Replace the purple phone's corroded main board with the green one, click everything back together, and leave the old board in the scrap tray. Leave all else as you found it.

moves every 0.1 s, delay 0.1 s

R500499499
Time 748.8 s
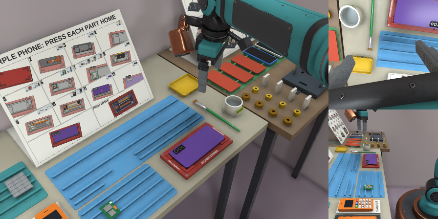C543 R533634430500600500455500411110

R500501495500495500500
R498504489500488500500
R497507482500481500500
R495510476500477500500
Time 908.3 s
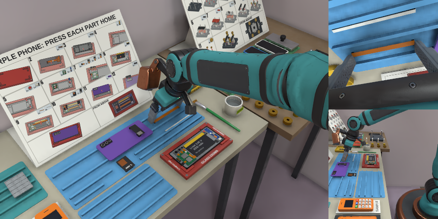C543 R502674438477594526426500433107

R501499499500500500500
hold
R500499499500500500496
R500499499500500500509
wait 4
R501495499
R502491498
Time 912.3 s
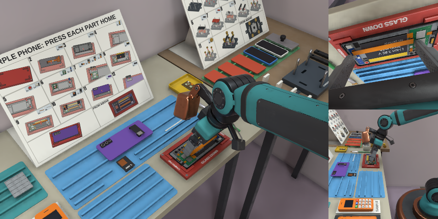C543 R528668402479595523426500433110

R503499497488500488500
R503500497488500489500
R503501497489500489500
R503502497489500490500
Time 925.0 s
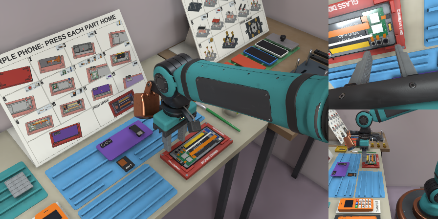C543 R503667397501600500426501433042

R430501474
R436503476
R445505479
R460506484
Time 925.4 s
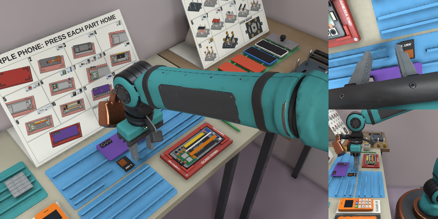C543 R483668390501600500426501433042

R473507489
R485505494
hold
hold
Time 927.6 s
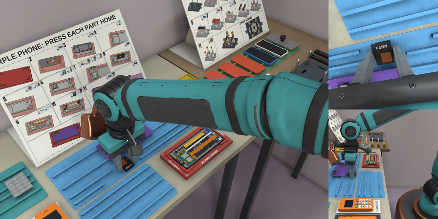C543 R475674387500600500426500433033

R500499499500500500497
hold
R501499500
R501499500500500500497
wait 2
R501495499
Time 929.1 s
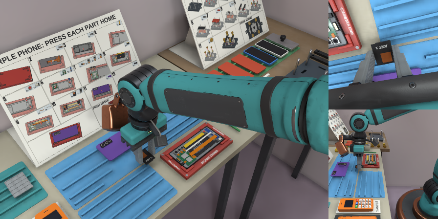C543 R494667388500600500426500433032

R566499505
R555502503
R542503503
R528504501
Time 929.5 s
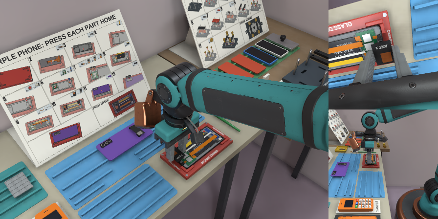C543 R512667390500600500426499433032

R517504501
R510503500
hold
hold
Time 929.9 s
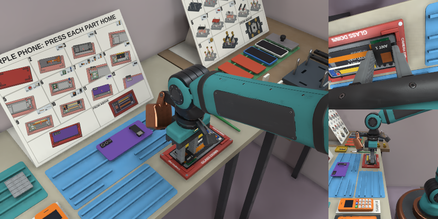C543 R517669390500600500426500433032

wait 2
R500500499500500500497
R500502499
R501503499
R501503499
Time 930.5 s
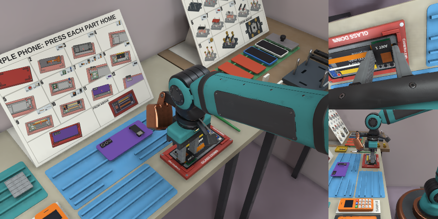C543 R517669390500600500426500433032

hold
R501500500500500501507
hold
hold
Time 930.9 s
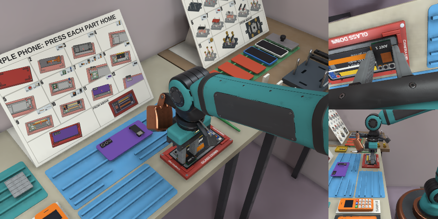C543 R517670390500600500426500433032

hold
R500499499
R500497499
R500494499
hold
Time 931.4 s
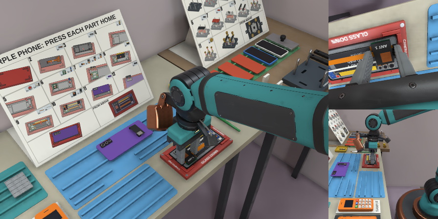C543 R517669390500600500426499433039

R500495500
hold
R500499500501500500461
R500500500
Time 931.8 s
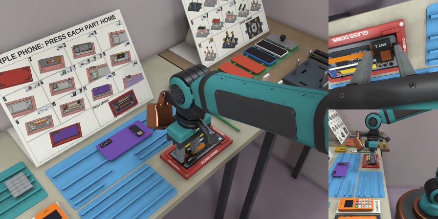C543 R517668390500600500426499433039

hold
hold
R501500499
R501503499
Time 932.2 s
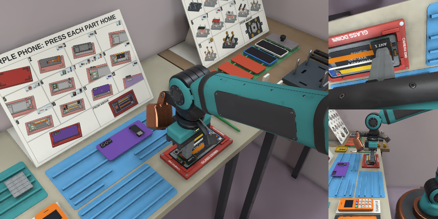C543 R517669390500600500426500433000

R501506499
R501510500
R501513500
hold
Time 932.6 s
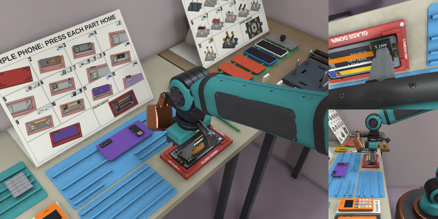C543 R517670390500600501426500433000

hold
R500506499
R500501499
R501500499
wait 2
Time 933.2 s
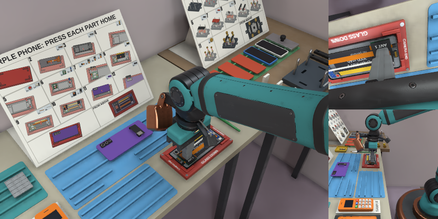C543 R517670390500600500426500433000

hold
R499496500500497500500
R497493502500493500500
R491491505500487501500
R486491509500481501500
R481494511500477502500
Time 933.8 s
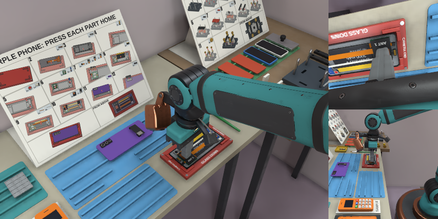C543 R515668391499600500432500427000

R479496513500475502540
R478497513500474502540
R478497513500474502540
R478497513500474502523
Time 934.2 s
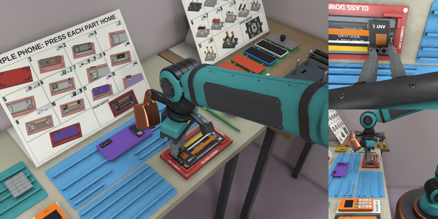C543 R509667395498600500453499411043

R478497513500474502500
R479497513500474502500
R478498513500474502500
R478498513500475502500
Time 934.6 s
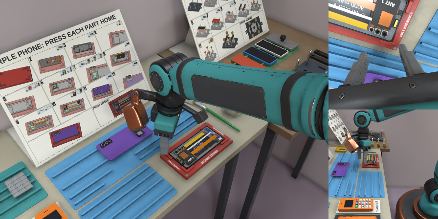C543 R502666400496600499480498402055

R478498513500475502500
R478498513500475502500
R479498513500474502500
R478499513501474502500
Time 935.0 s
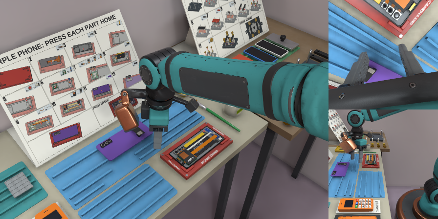C543 R495666404495600497507498400055

R478499513501474502500
R478499513500474502500
R478498513500474502500
R478499513500474502500
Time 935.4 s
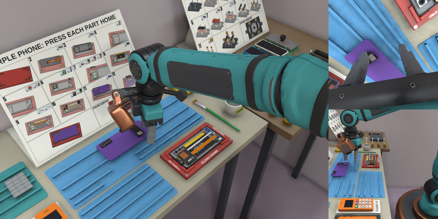C543 R488666408494600496535499406055

R478499513500475502500
R480499511500476502500
R483499509500478502500
R489499506500484501500
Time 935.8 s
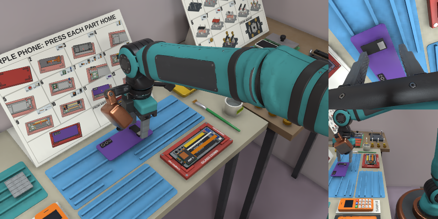C543 R482666412493600495556499417055

R495499503
hold
hold
hold
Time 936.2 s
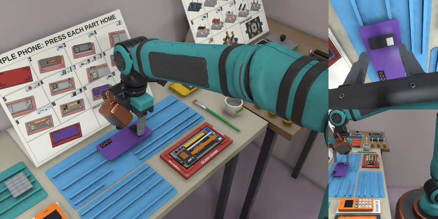C543 R479666414493600493567500426055

hold
R500504499
R501508499
R500510499
R500509499
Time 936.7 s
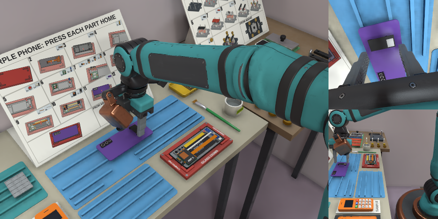C543 R479668414493600493567500426055

R500507499
hold
hold
R501500499
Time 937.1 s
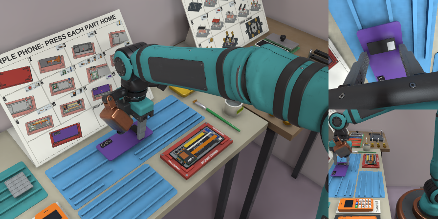C543 R479670414493600493567500426055

hold
R500499499500500501497
R500499499
R500499499500500500497
hold
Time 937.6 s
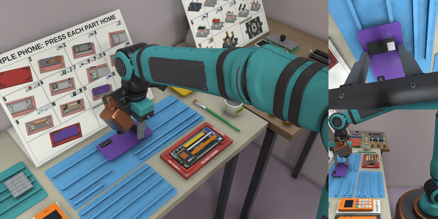C543 R479671414492599493567500426049

R501499499501500500497
hold
R501498499500500500497
R500498499500500500500
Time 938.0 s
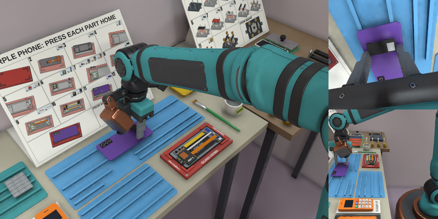C543 R479671414493600494567501426047

hold
R500499499
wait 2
R501495499
R504492498
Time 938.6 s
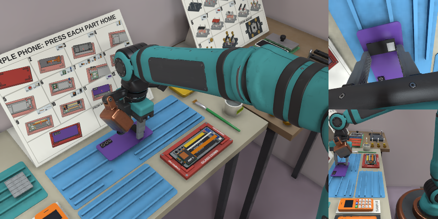C543 R479671414493600494567500426047

R512490498501500499500
R524490496
R541491495502500498500
R556493493502500498500
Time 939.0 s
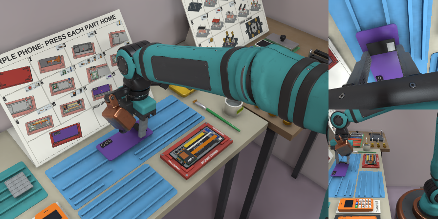C543 R482669414493600494567500426047

R567494492502500498500
R572496492502500498500
R574497492502500497500
R574499491502500497500
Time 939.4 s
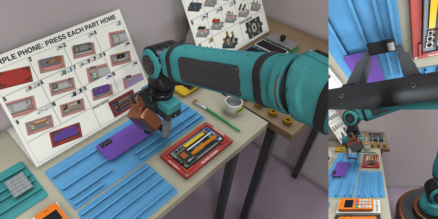C543 R503667411495600496567501426047

R572500491502500497500
R568501491502500497500
R556501493
R543502495502500497500
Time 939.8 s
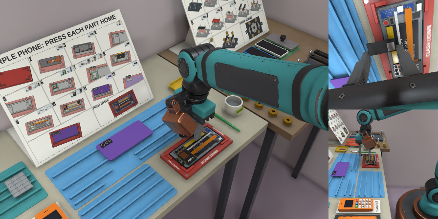C543 R525667408497600498567501426047

R529503496
R518503498502500498500
R510502498
hold
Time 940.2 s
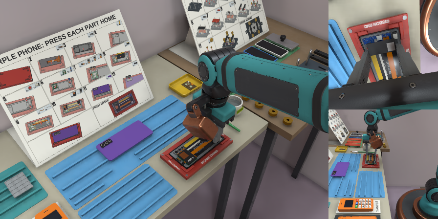C543 R534668407499600500567501426047

hold
hold
hold
R501501500500500500506
R502502500
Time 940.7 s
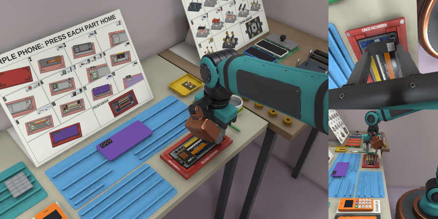C543 R535668407500600500567501426047

R502503500
R501503500
hold
R500501499500500500510
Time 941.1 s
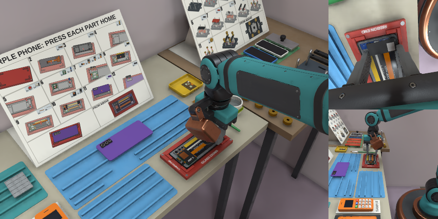C543 R535670408500600500567500426047

R500499499500500500506
R501499499
hold
hold
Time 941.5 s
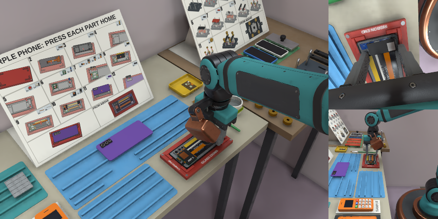C543 R535670408500600500567500426053

R500496499
R500494499
R502493500
R503495502
R504498503
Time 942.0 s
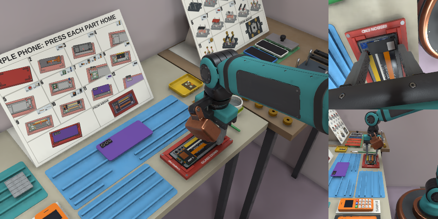C543 R535669408500600500567500426053

R504500503
hold
hold
hold
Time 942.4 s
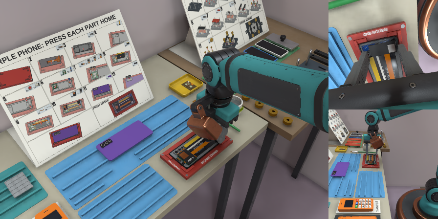C543 R536669409500600500567500426053

R501499499500500500460
R501499499500500500460
R501500499500500500460
R500500499500500500477
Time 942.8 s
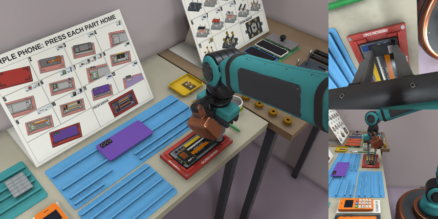C543 R536669409500600500567500426013

hold
hold
hold
R501502499
R501506499
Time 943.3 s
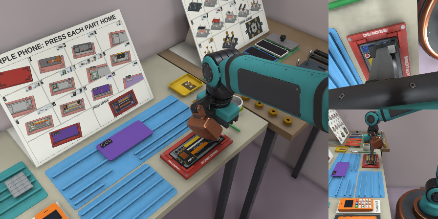C543 R536669409500600500567500426000

R501510499
R501513499
hold
hold
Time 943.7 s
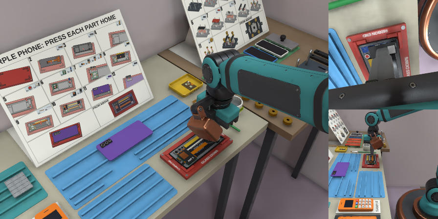C543 R536670409499600501567501426000

R501506499
R501501499
R501500499
hold
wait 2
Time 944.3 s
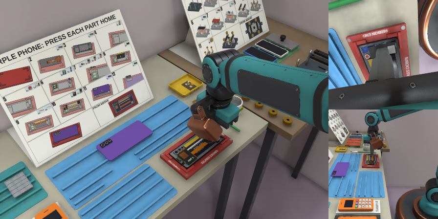C543 R536670409500600500567500426000

R499497499
R496493499
R485491499
R472491500
R456493500
R443494500500500500540
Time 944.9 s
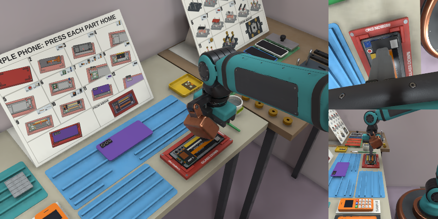C543 R531668409500600500567500426000

R434495499500500500540
R430496499500500500540
R428498499500500501540
R428499499500500501540
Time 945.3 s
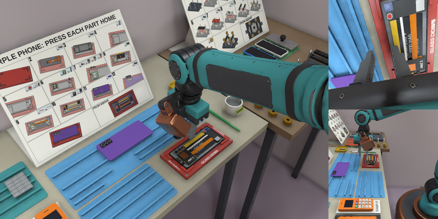C543 R511667409501600500567500426051

R427499499500500501521
R429500499
R436501499
R446502498
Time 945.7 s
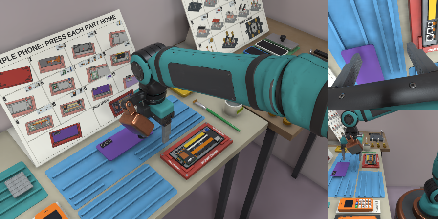C543 R489667410501600500567500426082

R460502498
R472503499
R484502499
hold
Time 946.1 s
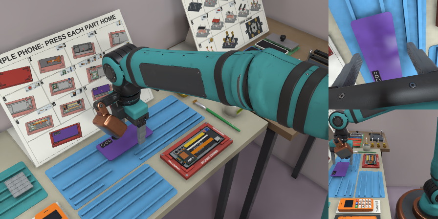C543 R477668410500600500567500426082

hold
hold
hold
R501504499
R501508499
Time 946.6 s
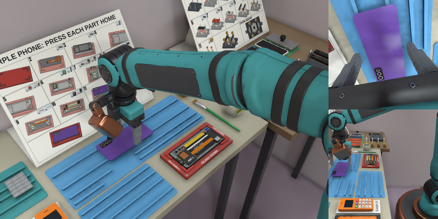C543 R475668410500600500567500426082

R501511499
R500509499
R500507499
R500504499
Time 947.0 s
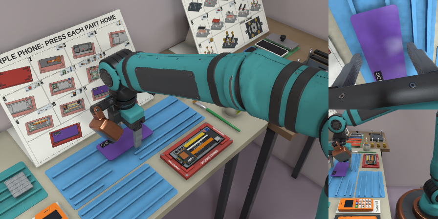C543 R475671410500600500567500426082

R501502499
hold
hold
R500499499500500500497
